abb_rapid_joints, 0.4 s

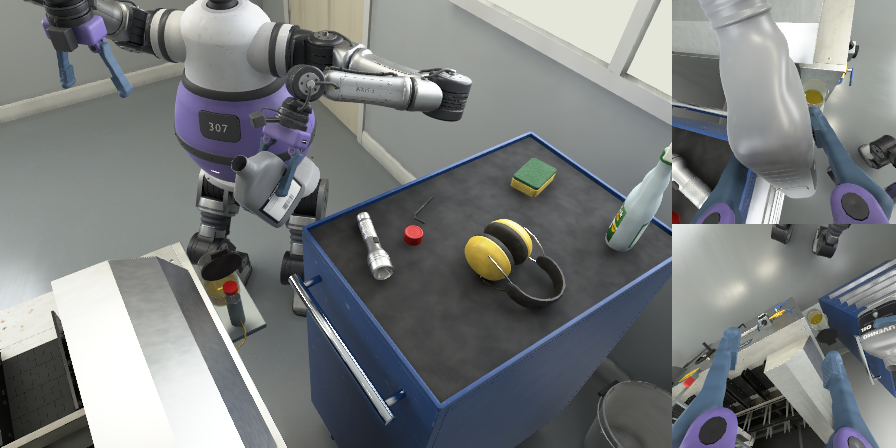R joints 132 8 -100 59 -52 108 -126, 485 -52 1259, 0 0 -100, 0 100 0, 100. L joints 94 70 -74 132 78 -75 -136, 456 249 1065, 59 -22 -78, -35 -94 0, 55. Torso joints 198. Camera 1166 556 1746, -67 -16 -72, -24 97 1
T_ROB_R: MoveAbsJ [132.4,7.8,-99.6,59.0,-51.6,108.4,-126.0], vmax, fine, tool0;
T_ROB_R: g_MoveTo 100.0;
T_ROB_L: MoveAbsJ [94.1,70.4,-74.4,132.4,77.6,-74.5,-136.2], vmax, fine, tool0;
T_ROB_L: g_MoveTo 55.4;
Set_torso [197.9];

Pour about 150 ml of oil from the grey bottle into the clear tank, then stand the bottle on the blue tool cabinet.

T_ROB_R: MoveAbsJ [132.5,7.9,-99.5,59.0,-51.5,108.5,-126.0], vmax, fine, tool0;
T_ROB_L: MoveAbsJ [91.4,60.4,-82.8,130.7,79.7,-79.4,-134.9], vmax, fine, tool0;
T_ROB_L: g_MoveTo 46.4;
Set_torso [197.1];
